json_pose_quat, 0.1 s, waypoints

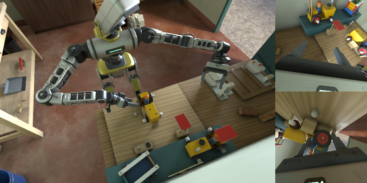R 375 3 100, 16 78 -60, -85 -20 -48, 66. L 493 436 218, 62 -48 -61, -61 -79 0, 90. Base. Camera 809 -86 918, -52 15 -84, 34 94 -5
{"right": {"position": [0.375, 0.003, 0.100], "rotation": [0.417, -0.759, 0.475, 0.159], "gripper": 0.066}, "left": {"position": [0.493, 0.436, 0.218], "rotation": [0.142, 0.850, -0.292, 0.415], "gripper": 0.090}, "base": [0.000, 0.000, 0.000]}

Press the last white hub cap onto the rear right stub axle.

{"right": {"position": [0.381, 0.000, 0.106], "rotation": [0.419, -0.804, 0.408, 0.106]}, "left": {"position": [0.493, 0.437, 0.217]}}
